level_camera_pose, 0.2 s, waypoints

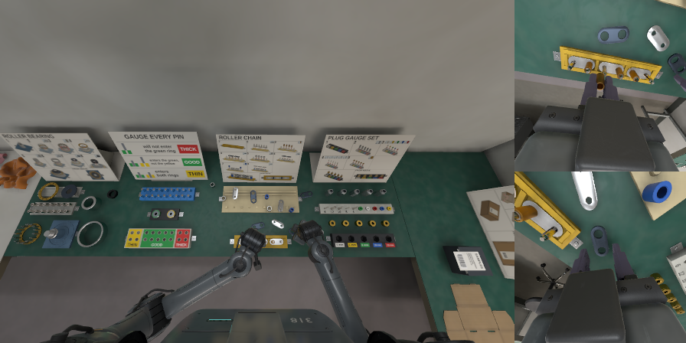R 198 896 25, 0 100 0, 51 0 86, 45. L -14 839 -7, 0 100 0, 100 0 0, 16. Base. Head 0 69. Camera 950, 0 93 36, 100 0 0
R550724256500600500551500586045 L496710248500600500600500500016 B500500500 E500500

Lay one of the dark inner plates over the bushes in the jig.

R550729256500600500551500586045 L499713247500600500600500499010 E501500
